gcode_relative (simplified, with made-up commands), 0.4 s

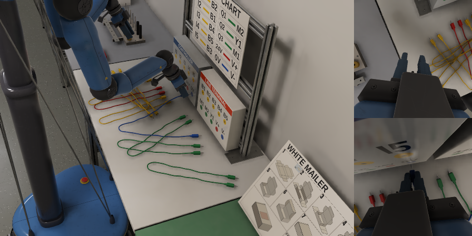R 545 -41 78, 45 1 -89, 0 -100 -1, 11. L 425 367 176, 43 -26 -87, -52 -85 0, 26. Base. Camera -98 -1372 1182, 32 69 -65, 92 -38 5

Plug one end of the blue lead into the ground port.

T1 G91 G1 X9.5 Y0.0 Z0.2 A0.0 B0.0 C0.0 S0.4
